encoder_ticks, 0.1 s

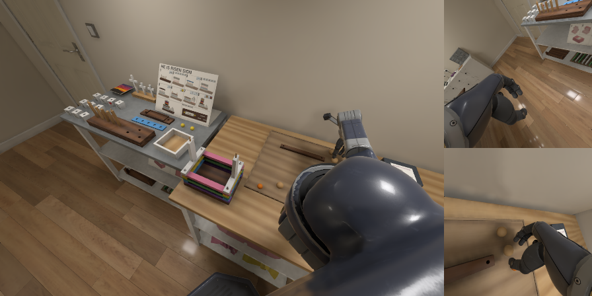R joints 89 67 -62 37 28 -72 49, 217 -804 57, -10 16 -98, -23 -96 -14, 38, tips 15 20 125, 24 73 126, 6 73 125, -10 40 66, -21 40 59. L joints 87 56 -49 118 58 -102 12, 386 409 251, 0 0 -100, -99 -17 0, 32, tips 15 -23 124, 23 -70 125, 7 -70 125, -10 -40 66, -22 -39 59. Torso joints 609. Base. Head -34 46. Camera 98 -47 652, 57 -39 -72, -56 -83 0
3057,2810,1340,2466,2367,1227,2602,38,15,20,125,24,73,126,6,73,125,-10,40,66,-21,40,59,3038,2686,1489,3387,2706,891,2189,32,15,-23,124,23,-70,125,7,-70,125,-10,-40,66,-22,-39,59,609,0,0,2048,1657,2572

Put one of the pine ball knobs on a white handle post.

3055,2806,1340,2463,2365,1232,2604,38,15,20,125,24,73,126,6,73,125,-10,40,66,-21,40,59,3037,2686,1489,3387,2706,891,2189,32,15,-23,124,23,-70,125,6,-71,125,-10,-40,66,-21,-39,58,609,0,0,2048,1657,2572
